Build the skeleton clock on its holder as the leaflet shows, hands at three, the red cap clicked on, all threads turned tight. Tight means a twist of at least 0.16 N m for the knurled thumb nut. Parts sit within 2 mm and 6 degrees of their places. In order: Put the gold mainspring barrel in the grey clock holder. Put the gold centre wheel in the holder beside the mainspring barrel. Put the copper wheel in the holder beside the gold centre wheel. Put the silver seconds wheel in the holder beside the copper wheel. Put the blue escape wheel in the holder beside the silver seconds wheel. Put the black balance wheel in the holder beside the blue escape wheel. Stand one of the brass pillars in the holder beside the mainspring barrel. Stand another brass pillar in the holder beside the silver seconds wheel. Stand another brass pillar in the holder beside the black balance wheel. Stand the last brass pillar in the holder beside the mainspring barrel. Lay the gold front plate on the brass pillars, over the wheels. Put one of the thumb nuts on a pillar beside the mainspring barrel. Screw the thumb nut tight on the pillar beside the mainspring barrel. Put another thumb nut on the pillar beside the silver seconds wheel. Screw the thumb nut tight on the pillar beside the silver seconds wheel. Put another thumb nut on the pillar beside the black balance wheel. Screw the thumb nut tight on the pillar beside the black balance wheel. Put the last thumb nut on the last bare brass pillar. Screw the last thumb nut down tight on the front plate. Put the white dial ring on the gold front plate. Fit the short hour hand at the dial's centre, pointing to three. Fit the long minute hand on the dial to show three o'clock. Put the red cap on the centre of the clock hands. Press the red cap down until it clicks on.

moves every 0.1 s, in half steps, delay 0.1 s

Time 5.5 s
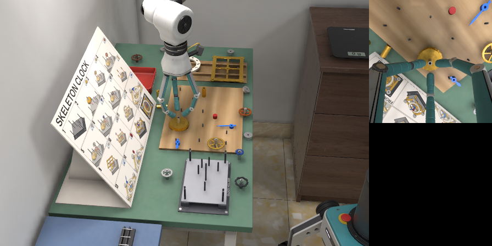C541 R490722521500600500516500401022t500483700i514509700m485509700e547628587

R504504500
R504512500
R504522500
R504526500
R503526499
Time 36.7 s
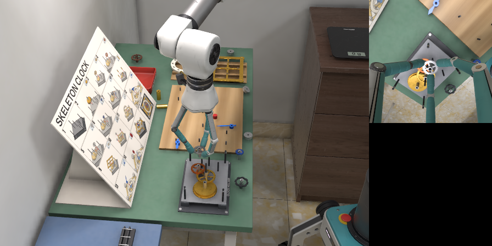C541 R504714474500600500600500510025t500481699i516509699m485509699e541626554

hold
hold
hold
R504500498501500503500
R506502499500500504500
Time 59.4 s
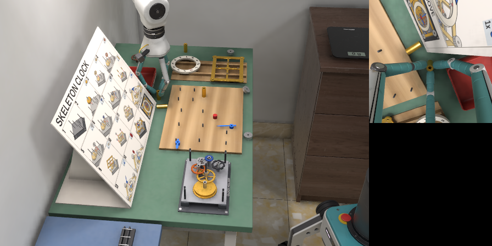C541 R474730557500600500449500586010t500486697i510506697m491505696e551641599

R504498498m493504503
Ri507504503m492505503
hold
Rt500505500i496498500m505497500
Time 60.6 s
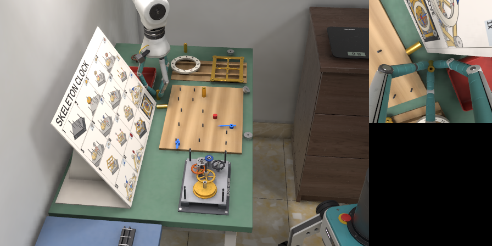C541 R474730557500600500449500586009t500490700i511506700m491505701e551641599

hold
R502488497m512494495
R503476495i488492495
R506462475
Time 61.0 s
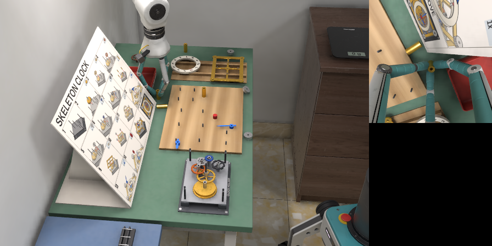C541 R474730557500600500449500586007t500491699i510506699m492504699e551641599

R511452448
R518452410
R524458376
R531468355
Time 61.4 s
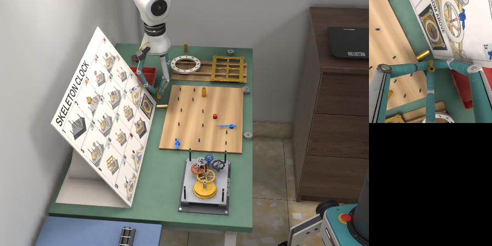C541 R476723548500600500449500586007t500491699i510506699m492505699e550638597

R532474341
R534476338e467486409
R532476337
R532476337
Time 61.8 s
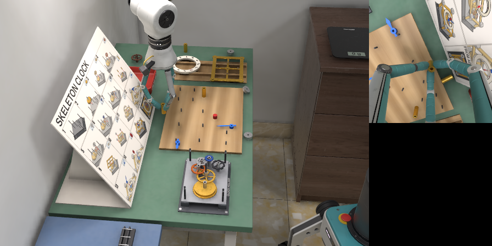C541 R480719522500600500449500586007t500491699i510506699m492505699e545636585

R532476337
R534476338
R534476338
R534476338i486493495m512495496
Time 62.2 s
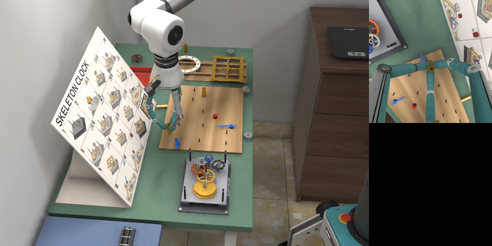C541 R485716496500600501449500586007t500491699i510506699m492505699e541634567

R532478337
R533478339499500502500
R533478344
R530480359
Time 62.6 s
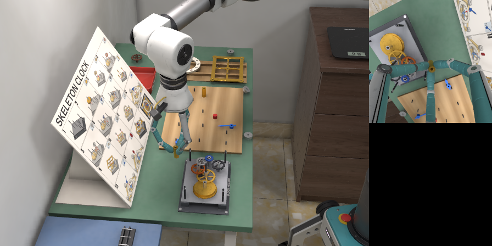C541 R490712470500600500449500586007t500491699i510506700m492505699e540633546

R526484382
R519492411
R512504442
R508510467t500508498i486492494m512494495
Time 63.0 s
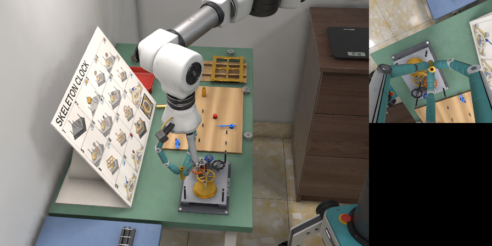C541 R494710451500600500449500586007t500491699i510506700m492505699e544634526

hold
hold
hold
R503498499
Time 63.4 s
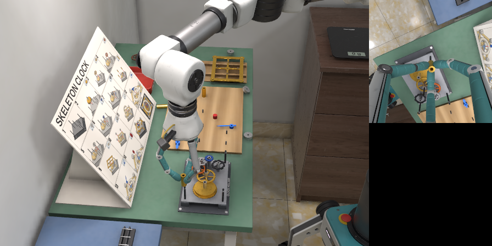C541 R494712448500600500449500586007t500491699i510506700m492505699e545635522

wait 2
R506500499501500503500
R507502497502500504500
R508504498503500507500
R508506498504500505500
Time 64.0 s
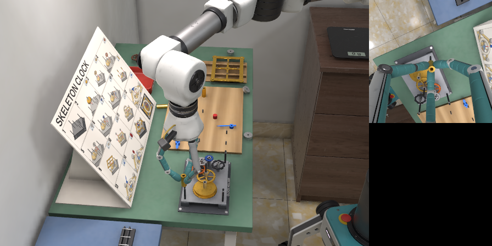C541 R494712448499600500449499586007t500491699i510506700m492505699e545635522

R506508499
R503510499
R504512498
R503516499
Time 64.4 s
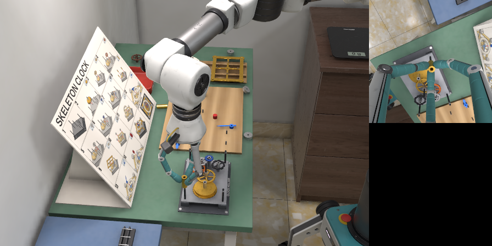C541 R495714448497600502449497586007t500491699i510506700m492505699e545635522

R503522499
R503530499
R503536499
R503538499
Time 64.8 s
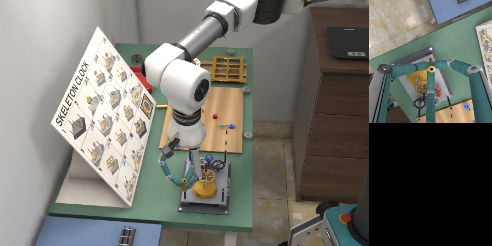C541 R495717448497600502449497586007t500491699i510506700m492505699e545637522

R503534499
R504526498
R504516498
hold
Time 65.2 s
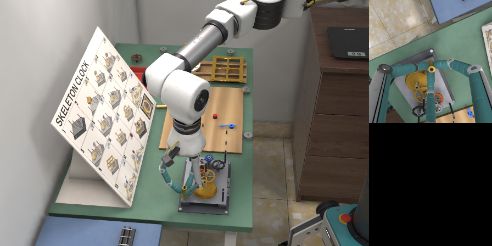C541 R495723448497600502449497586007t500491699i510506700m492505699e545640522

hold
hold
R503500499t501505498i489494495m509496496
Rt500502500i496498499m503499499
Rt500499500i501500500m499500500
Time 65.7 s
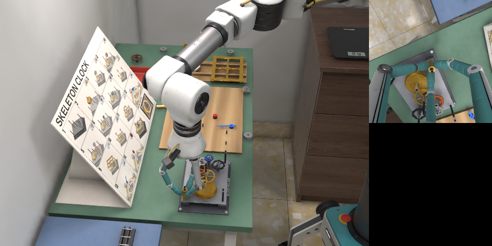C541 R495725448497600502449497586008t500491699i510506699m492505699e545641521

R503496499t500499500i501501500m499501500
R503486499t500498500i502501500m499501500
R502470501t500498500i502501500m498501500
R502448513t500494500i504502500m495503500
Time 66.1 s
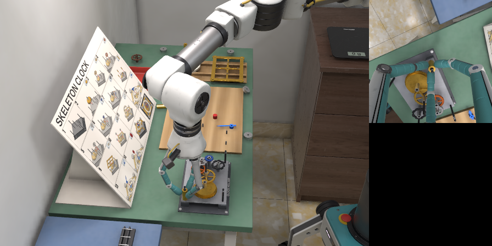C541 R495724448497600502449497586012t500489700i513508700m490507700e545641521

R502430534t500493500i504502500m494503500
R502430574t500494500m495502500
R502438612500502500500e476450624
R503460645
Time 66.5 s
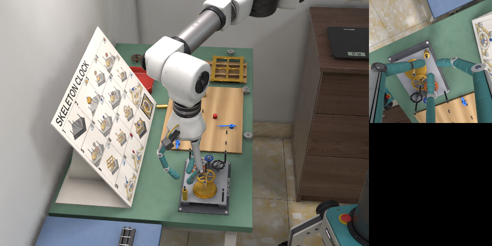C541 R494714455496600502449497586025t500482700i517510700m484509700e543635528

R503476659
R504494665499502497500
R504504665
R503510664
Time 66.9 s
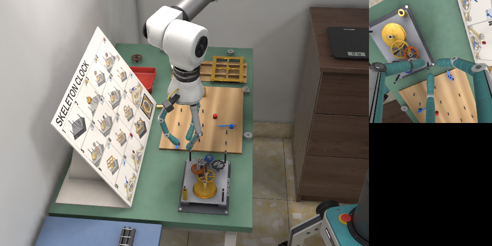C541 R494711481496600501450497587025t500481700i517510700m484509700e540629554

R503512664
R502514665501502498500
R503514666e539504632
R504514665
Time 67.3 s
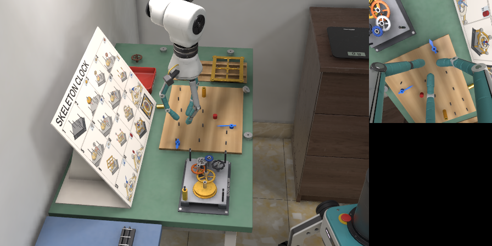C541 R494713508497600501451498587025t500481700i517510700m484509700e544630579

R503512664499502497500
R503512664
R502514665
R503514664
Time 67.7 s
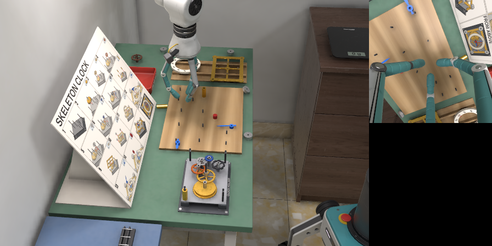C541 R495715535498600500452499588025t500481700i517510700m484509700e552631600

R503514664501502498500e567512593
R503514664e566510583
R503514664
R503512664501502498500
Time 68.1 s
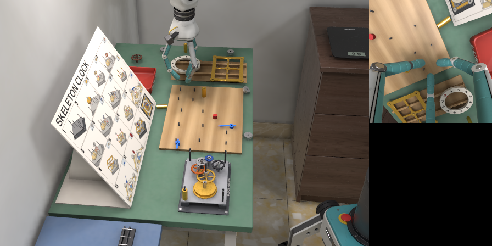C541 R495718562499600500452499588025t500481700i517510700m484509700e563633616

R502512665
R502512665
R502514665
R503512664500502500500
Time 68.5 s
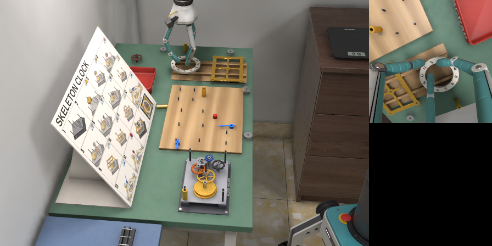C541 R495721589499600500453500588025t500481700i517510700m484509700e574635627

R504512657e538512530
R503510640e525506520
R503508617
R502504585
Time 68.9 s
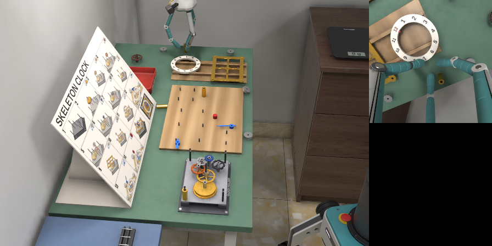C541 R495723615500600499454501589025t500481700i517510700m484509700e582637633

R504502559
R502500532501500498500
hold
R502496501
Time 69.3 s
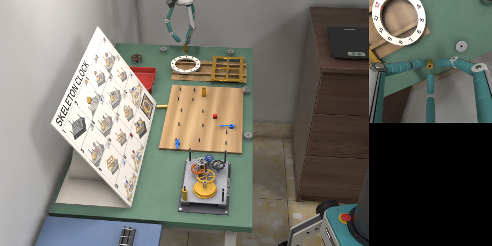C541 R495724625500600499454500589025t500481700i517510700m484509700e584638635

hold
R504496498
hold
R504502498
R507508500
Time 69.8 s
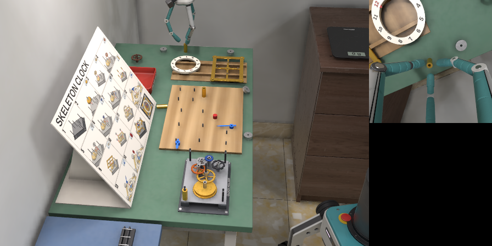C541 R495724625500600500454500589025t500481700i517510700m484509700e583638634

R509518501
R507524500
R506526499
R504522498
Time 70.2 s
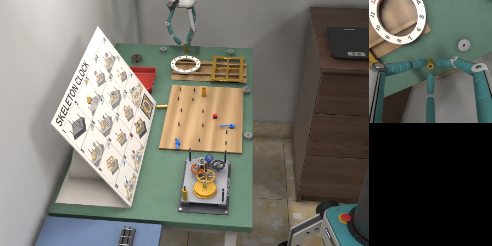C541 R496727625501600500454500589025t500481700i517510700m484509700e584639635

R503516499
hold
hold
hold
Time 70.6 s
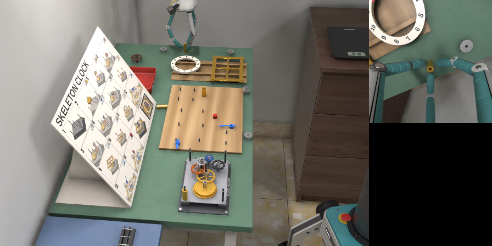C541 R496730626501600500454500589025t500481700i517510700m484509700e583640634

R502496497502500501500
hold
hold
Rt500503500i497498500m503498500
Rt500505500i495497500m505497500
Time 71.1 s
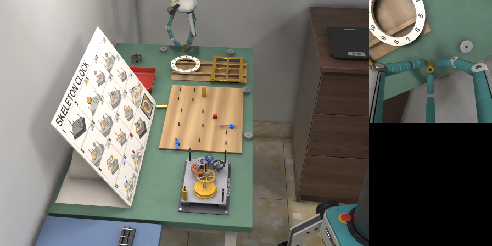C541 R496730625500600500454500589025t500481700i517510700m484509700e583640634

Rt500505500
Rt500505500i495497500m505497500
Rt500505500i495497500m505497500
Rt500505500i495497500m505497500
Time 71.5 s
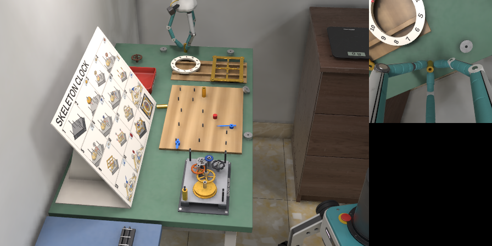C541 R496730625500600500454500589013t500487700i512507700m489506700e583640634

Rt500501499i498499499m501499499
Rt500505498i494496497m506496497
Rt500509496i489493494m512493494
Rt500510497i488492495m513492495
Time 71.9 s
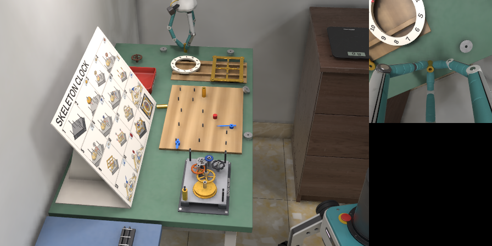C541 R496730625500600500454500589010t500489699i509506700m490506700e583640634

R504494498t500510496
R503484495t500507498i493495497m508495497
R504470490
R503458464m507494497
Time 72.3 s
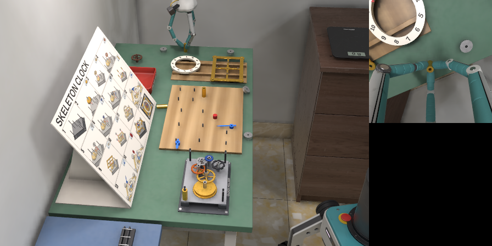C541 R496730625500600500454500589008t500489699i508505699m492505699e583640634

R505454435i492495497
R504460394
R503468368
R503474349e465484474
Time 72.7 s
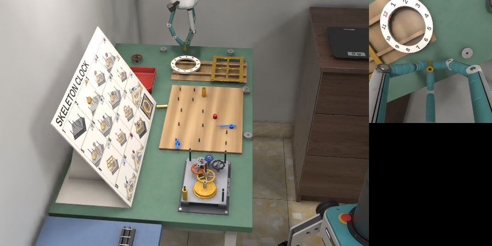C541 R496724617500600501454500589008t500489699i509505699m491505699e583638634

R505478343
R507480340
R507482340
R507482340
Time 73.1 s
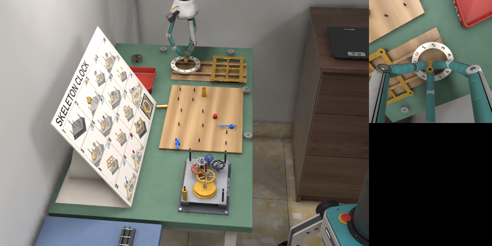C541 R496720592500600501454499589008t500489699i509505699m491505699e576635629

R506482342
R504482341e438490436
R505482339e436486428
R505482339i493494497e436486421
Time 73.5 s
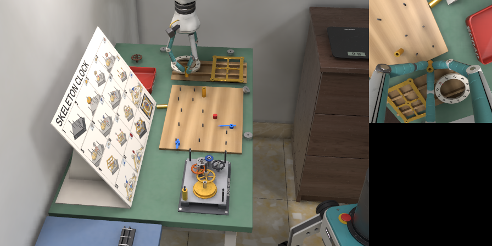C541 R496718567500600501454499589008t500489699i509505699m491505699e566634620

R505482339e437488415
R505482339497500501500e437494407
R506482342e440492402
R506482342
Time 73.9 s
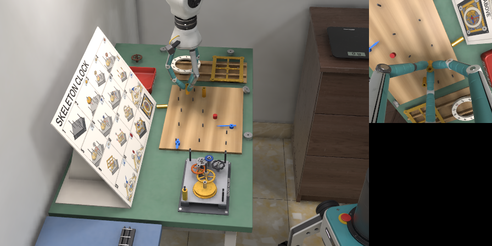C541 R497716540500600501454500589008t500489699i509505699m491505699e555631606

R506480342
R504482341
R506482342
R506484344
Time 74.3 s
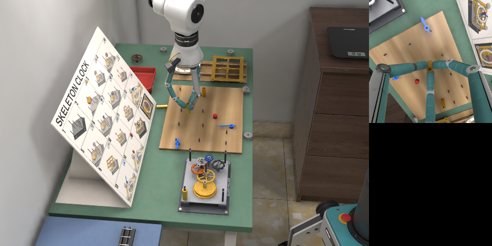C541 R497713515500600500454500589008t500489699i509505699m491505699e546629588

R506484353
R505486374
R505490397
R503500429
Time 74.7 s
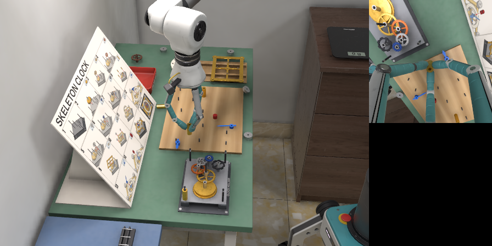C541 R497711490501600500454500589008t500489699i509505699m491505699e541630568

R503510457m507493497
R501510479
R502506492
hold
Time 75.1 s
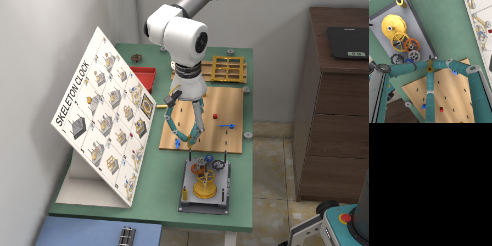C541 R498712481500600500454500589008t500489699i509505699m491505699e540631559

hold
hold
R500500500501500498500
R500504500500500496500
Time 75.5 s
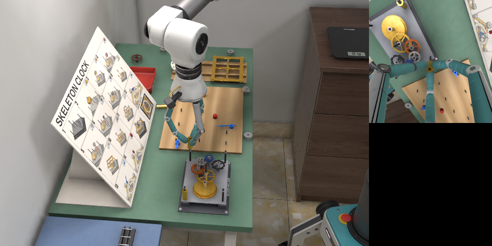C541 R498712481500600499454501589008t500489699i509505699m491504699e540631559

R500508500
R503510499
R503512499
R503514499
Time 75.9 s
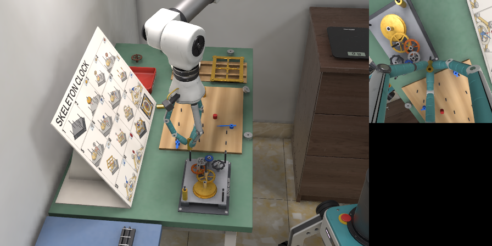C541 R497714481502600500454501589008t500489699i509505699m491504699e540632559

R503522499
R501528498t500508497i494494498
R502536497
R502538497
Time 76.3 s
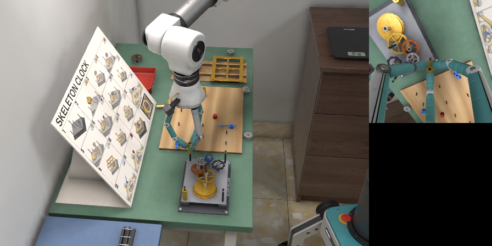C541 R497718481502600500454501589008t500489699i509505700m491505699e540634559

R504536498e498516492
R503528499
R503518499
hold
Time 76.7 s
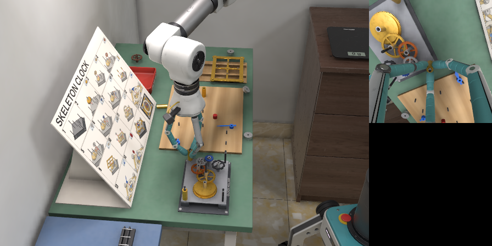C541 R498724481502600500454501589008t500489699i509505700m491505699e540636558

hold
hold
hold
Rt500504499i496497499m504497499
Rt500499500i499500500m500500501
